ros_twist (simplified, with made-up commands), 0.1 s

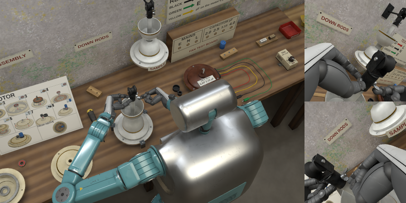R 390 85 1145, 34 91 -22, 89 -39 -24, 0, tips 21 44 80, 17 48 125, 6 44 75. L 409 140 1155, 5 -95 -30, -100 -6 1, 0, tips 15 -35 124, 16 -55 125, 7 -45 63. Base. Camera -373 444 2452, 47 -26 -84, -46 -89 1

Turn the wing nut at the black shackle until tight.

right_twist: {linear: {x: 0.058, y: -0.009, z: 0.082}, angular: {x: 0.00, y: 0.00, z: 0.00}}
right_gripper: {position: 0.000}
right_thumb: {thumb_x: 0.000, thumb_y: 0.000, thumb_z: 0.000}
right_index: {index_x: 0.000, index_y: 0.000, index_z: 0.000}
right_middle: {middle_x: 0.000, middle_y: 0.000, middle_z: 0.000}
left_twist: {linear: {x: 0.000, y: 0.000, z: 0.000}, angular: {x: 0.00, y: 0.00, z: 0.00}}
left_gripper: {position: 0.000}
left_thumb: {thumb_x: 0.000, thumb_y: 0.000, thumb_z: 0.000}
left_index: {index_x: 0.000, index_y: 0.000, index_z: 0.000}
left_middle: {middle_x: 0.000, middle_y: 0.000, middle_z: 0.000}
cmd_vel: {linear: {x: 0.000, y: 0.000}, angular: {z: 0.00}}
